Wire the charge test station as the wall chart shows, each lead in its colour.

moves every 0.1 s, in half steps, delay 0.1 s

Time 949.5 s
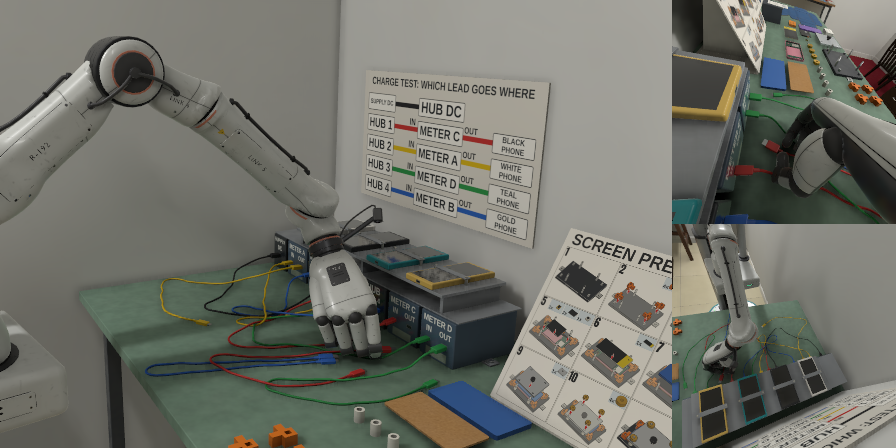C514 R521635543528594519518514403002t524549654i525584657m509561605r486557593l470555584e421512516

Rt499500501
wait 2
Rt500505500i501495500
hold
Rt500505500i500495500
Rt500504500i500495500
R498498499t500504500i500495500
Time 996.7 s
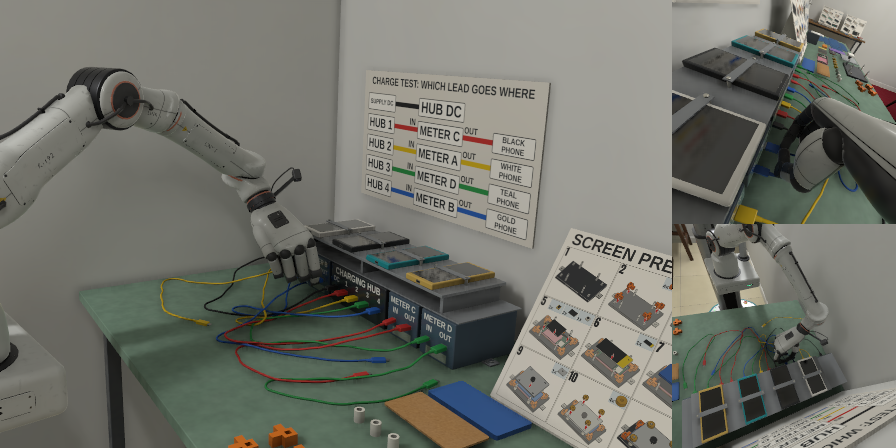C514 R489628612526595517548503412000t524558655i527574657m509564589r486562579l469560572e404525546

hold
R509496504
hold
hold
R502496499t503516490i503484490m500500501r500499501l501499501
R499496496t501506495i501495495m500500503r500500504l502497503
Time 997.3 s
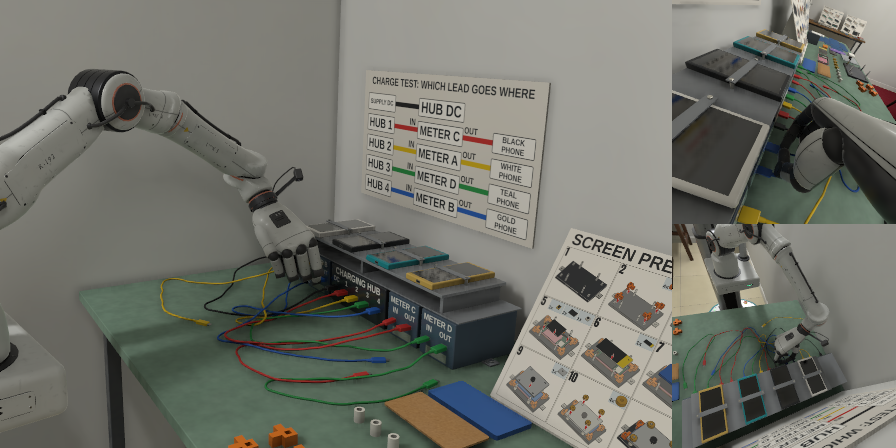C514 R490628612526595518548503412000t524558655i527574657m509564589r486562580l469560572e405525546

Rt500494499i499507499m500498509r500495508l502496507
R497496497t500490500i498511500m500498514r500498507l501498511
R495498497498508499500t500489501i498512501l500499509
R491502496495514497500t500494501i499506501m499500507r500500503l500500504
R491502498496510499500i500501500r500500503l500500502
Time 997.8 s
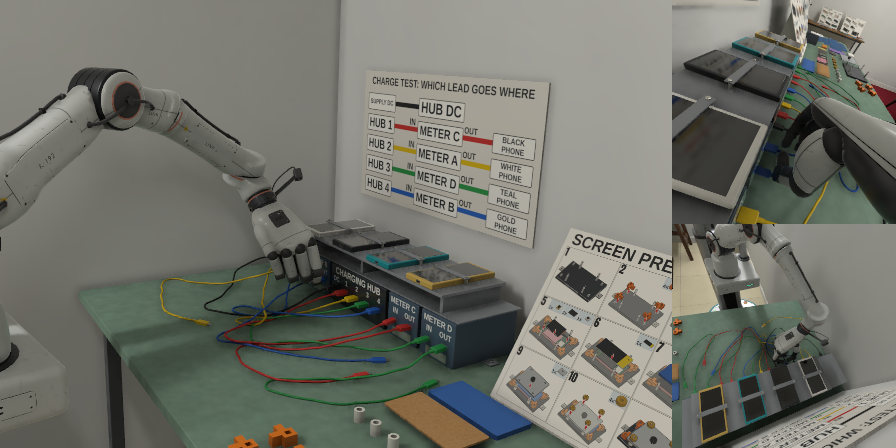C514 R489627612527595516545502411004t524548655i525586657m509561604r486559588l470555583e405527547

R497500497r500500503
Rr500500503
hold
R497494497r500499502
R480476487500504500500t500503499i500497499m500501500r500499501l501500499
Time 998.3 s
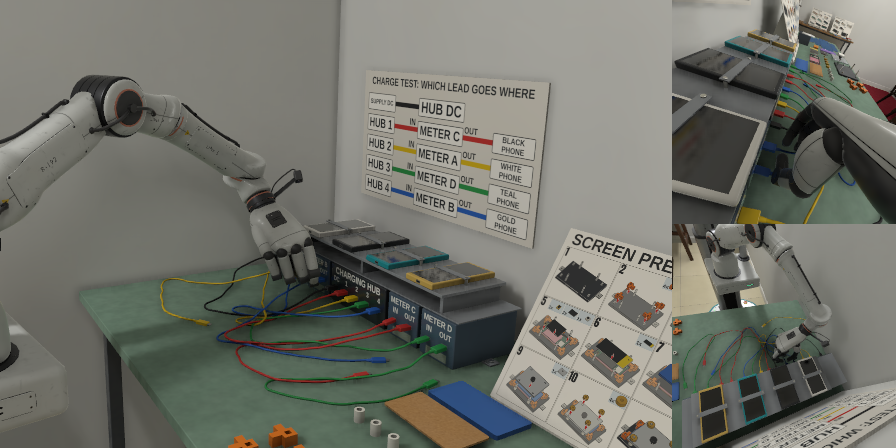C514 R488628611528595513543500410005t524548655i525586657m508561605r486558592l469555585e405528548

R456458475500510500500t500502500i500498500m500501501r500499501l501500500
R436466464500520500500t500503499i500497499m500500499r500500499l500500499
R425486456500530500500t500499500i500499500m500500501r500500501l500500501
R418498452500536500500t500499500
R415500449498538501500r500500501
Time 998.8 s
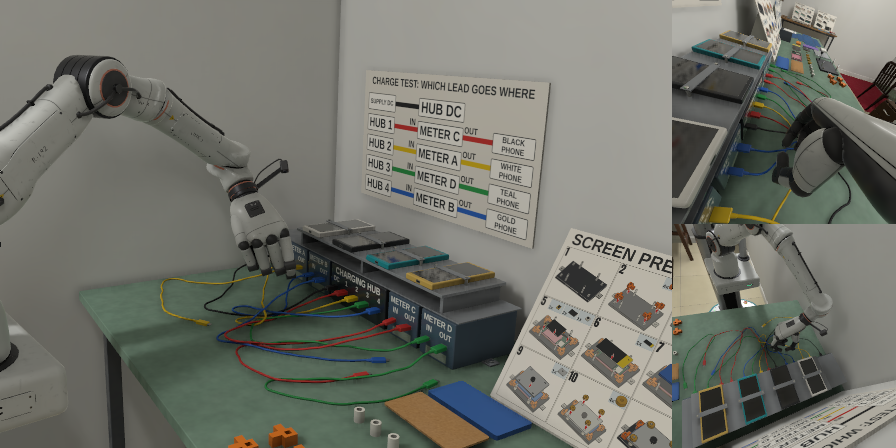C514 R474622603530595509526501404002t524550654i525584656m509561605r486557593l470555584e397517544

R413500448499538502500
R415500449499536502500
R418500450499536502500
R418500450499536502500
R415500447499538502500
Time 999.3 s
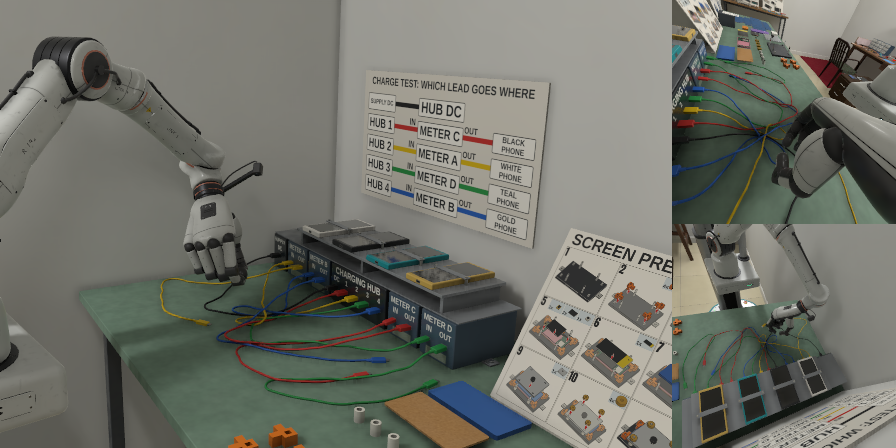C514 R451622589532595499492501400003t524549654i525584657m509561605r486557594l470555585e391510540

R415500449499536502500
R422508453499532502500
R430518457499530504500
R444528464499522504500
R459532474499514502500
